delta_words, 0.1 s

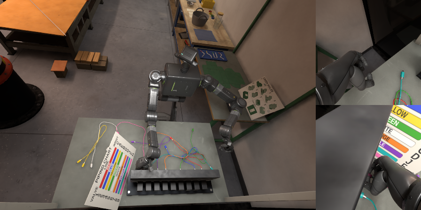R 65 1163 201, 24 91 -33, -97 24 -3, 2, tips 18 34 106, 18 57 108, 7 45 62, -10 43 56, -22 42 51. L 705 1093 354, -18 94 -30, -97 -12 21, 14, tips 17 -27 106, 17 -68 108, 6 -43 74, -10 -40 66, -22 -39 60. Base. Camera 2057, 12 81 57, 99 -15 0

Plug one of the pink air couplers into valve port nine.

R up 3 near 4 tipaway 0 close 2t502515492i503485489m500500500r500499500l501500500 L right 0t500500500i500500500m500500500r500500500l500500500 B500500500
